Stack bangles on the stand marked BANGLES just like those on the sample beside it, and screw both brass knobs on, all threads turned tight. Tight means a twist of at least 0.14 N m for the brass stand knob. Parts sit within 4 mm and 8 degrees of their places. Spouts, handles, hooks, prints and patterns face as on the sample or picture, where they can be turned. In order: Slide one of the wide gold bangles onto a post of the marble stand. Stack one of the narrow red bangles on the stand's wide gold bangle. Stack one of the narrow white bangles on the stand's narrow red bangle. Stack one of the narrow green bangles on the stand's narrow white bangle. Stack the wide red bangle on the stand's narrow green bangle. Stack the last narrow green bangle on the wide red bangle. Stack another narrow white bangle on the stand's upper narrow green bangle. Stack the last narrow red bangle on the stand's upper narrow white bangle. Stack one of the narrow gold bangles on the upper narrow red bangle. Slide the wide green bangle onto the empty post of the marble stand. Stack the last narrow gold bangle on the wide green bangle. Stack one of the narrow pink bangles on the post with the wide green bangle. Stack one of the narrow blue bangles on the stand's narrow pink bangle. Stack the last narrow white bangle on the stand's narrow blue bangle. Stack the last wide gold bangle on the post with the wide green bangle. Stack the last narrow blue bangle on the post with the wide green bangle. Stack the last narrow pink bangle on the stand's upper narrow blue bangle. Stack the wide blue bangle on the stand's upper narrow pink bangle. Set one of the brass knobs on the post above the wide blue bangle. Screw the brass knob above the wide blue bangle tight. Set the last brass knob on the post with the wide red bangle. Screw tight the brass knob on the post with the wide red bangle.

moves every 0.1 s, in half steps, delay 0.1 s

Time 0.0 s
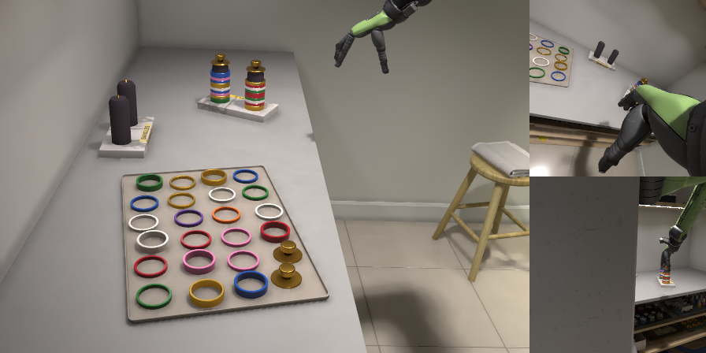C528 R567607601500600500406500534096t515488623i521606624m504606625r487607622e630497597

hold
E490498
E465495
E432490
E403485
E389483
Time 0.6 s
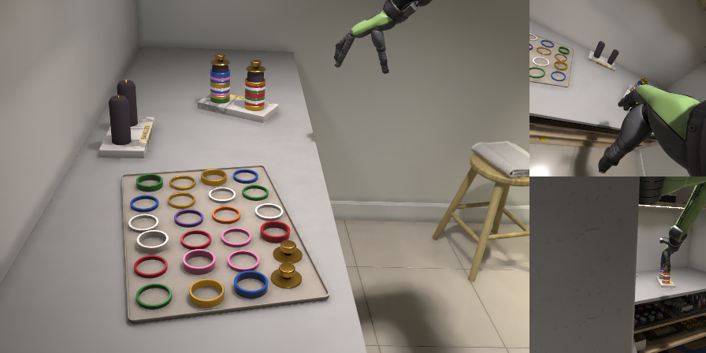C528 R567607601500600500406500534096t515488623i521606624m504606625r487607622e630497597

E395484
E420488
hold
hold
hold
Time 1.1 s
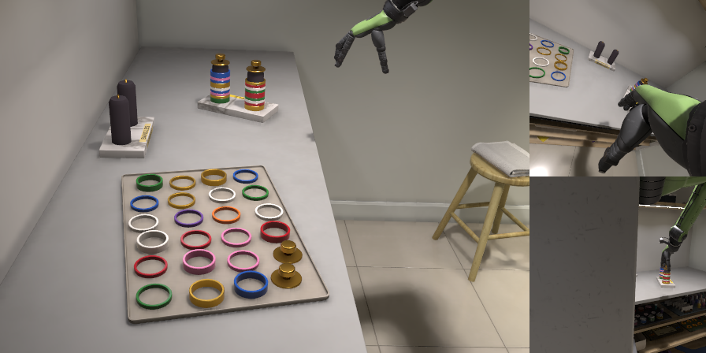C528 R567607601500600500406500534096t515488623i521606624m504606625r487607622e630497597

hold
hold
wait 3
Ri498500500m500487500r500495501
Ri496500500m500461491r500472499
Ri495500500m501444468r501440477
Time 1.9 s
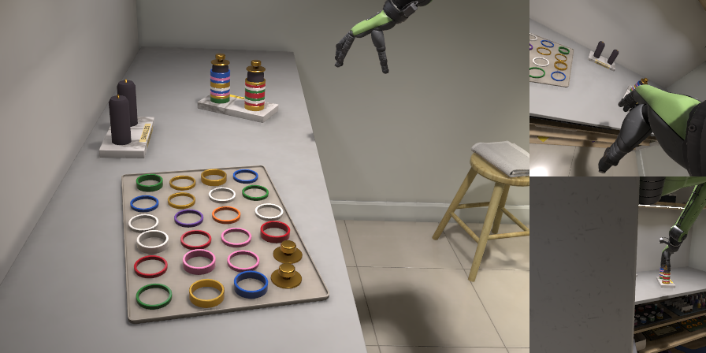C528 R567607601500600500406500534096t515488623i520606624m504597625r487602622e630497597

Rm502456454r502443452
Ri498500500m502480462r506470453
Rm501495481r502494470
Rr500500490
Rr500500495
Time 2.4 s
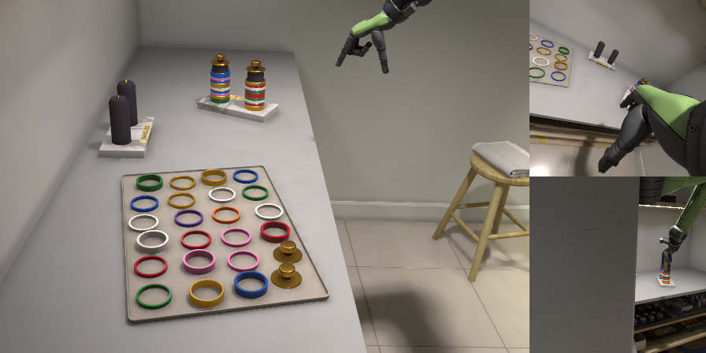C528 R567607601500600500406500534072t515488623i515605624m506544576r490540569e630497597

R501498498499500502500t500506502i500494502m500500499
R504492497494504506500t500512501i500489501
R506486497492506511500t500511501i500488501
R508480493486510518500t500511500i500489500
R507476490483512523500t500502500i500497500
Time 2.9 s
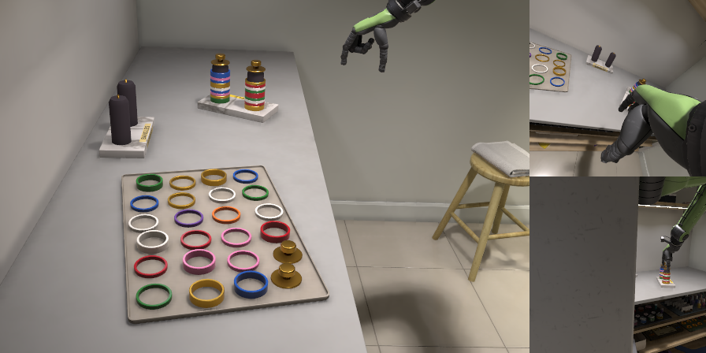C528 R568604600494600496407496538054t515500625i515593625m506543574r490540566e635498599

R506478489481512526500t500516500i500484500m500500498r500500498
R503482490483514527500t500504500i500498500m500501500r500500499
R498484487483514527500t501515499i501486499m500500499r500500499
R493486487482514529500t500496500i500505500m500500501r500500501
R491488486484514530500
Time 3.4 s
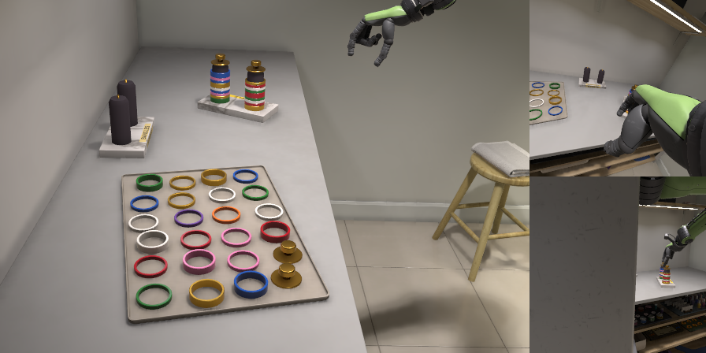C528 R567599596468593482416481551032t516514625i516579625m506544573r490540565e660513600

R490492485485516528500i499508500
R487494486485516528500
R482496483485516528500
R478498481483516527500
R474498481483518527500
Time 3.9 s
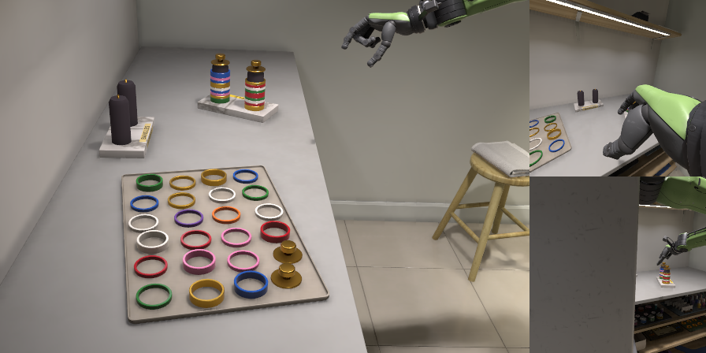C528 R562596592441577476432469566044t515506625i515587626m506544574r490540566e676541592

R467500480484518525500
R462502477484520525500
R455504474483520523500
R446506469481522522500
R435508465479522518500
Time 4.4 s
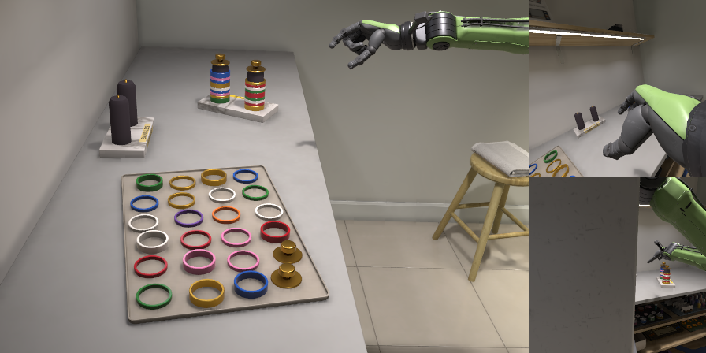C528 R551596586421557477453468582044t515506625i515587626m506544574r490540566e676574573

R421510460480520512500
R412512457481516506500
R406510454482512499500
R405510453486506492500
R407508453489500487500
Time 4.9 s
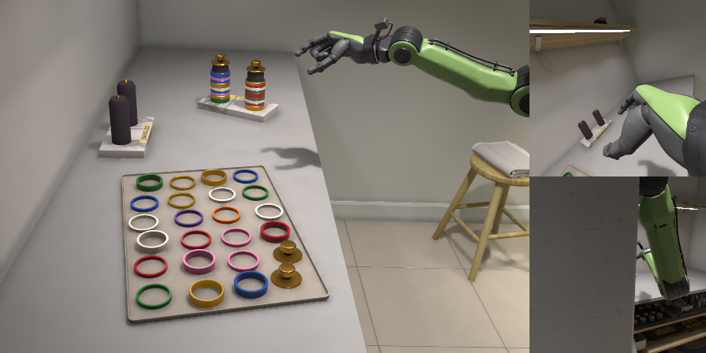C528 R528598575415548481468481593044t515506625i515587626m506544574r490540566e649599545

R407508453492496482500
R407508453494490477500
R406506452498486474500
R409504454498484474500
R419502457500482475500
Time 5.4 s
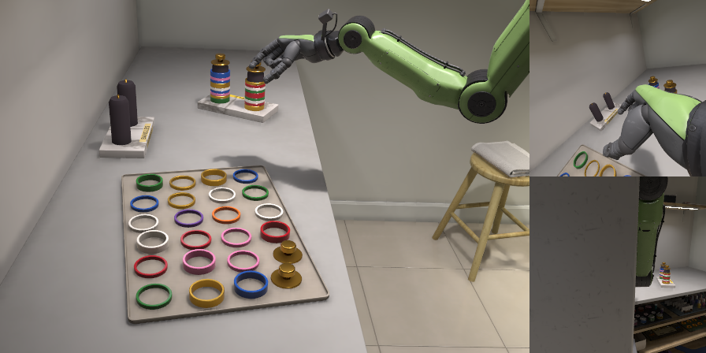C528 R502601561428563472458493591044t515506625i515587626m506544574r490540566e617598530

R436502463503482477500
R455500474502486483500
R475498484501492489500
R490498493
hold
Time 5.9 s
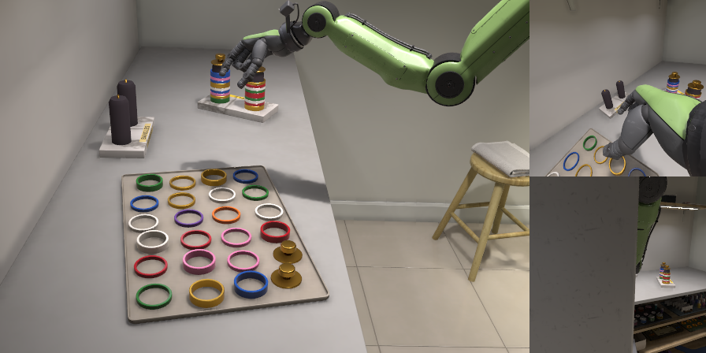C528 R490602554443574464447500585044t515506625i515587626m506544574r490540566e598590528

R500502500500500500500
hold
R500500500
hold
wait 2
R500504500
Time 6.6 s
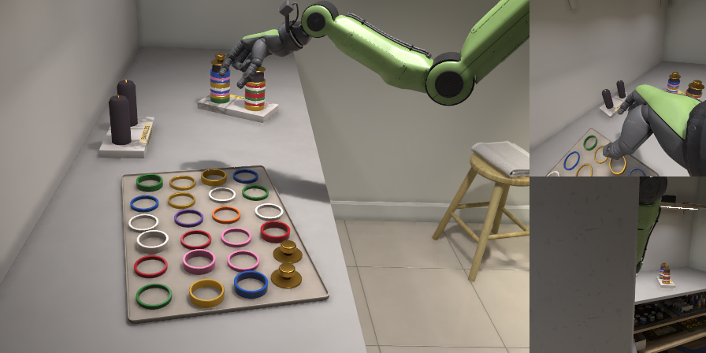C528 R490602553443574464447500585044t515506625i515587626m506544574r490540566e598589528

R500514500e500514500
R500526500e500530500
R500538500e500540500
R500544500e500542500
R500554500e503544499
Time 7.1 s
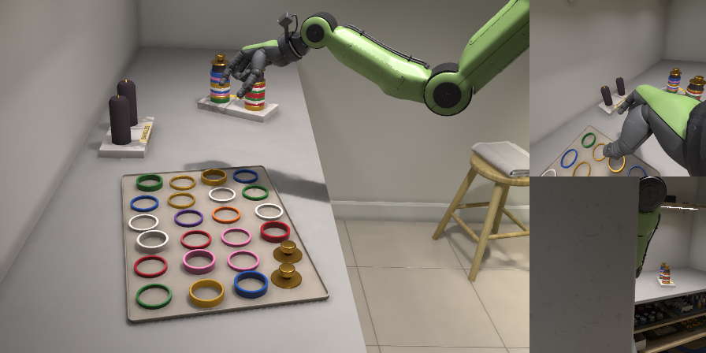C528 R490609553443574464447500585044t515506625i515587626m506544574r490540566e598595528

R500548500e503542499
R500540500e500540500
R500538500e500540500
R500540500e500540500
R500538500e500540500
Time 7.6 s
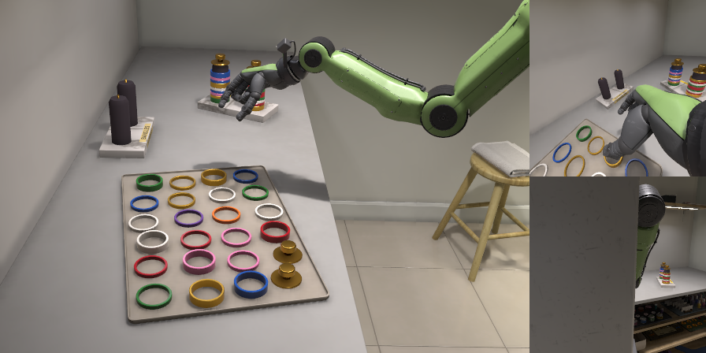C528 R490621553443574464447500585044t515506625i515587626m506544574r490540566e598606528

R500538500e500540500
R500540500e500540500
R500540500e500540500
R500540500e500540500
R500538500e500540500
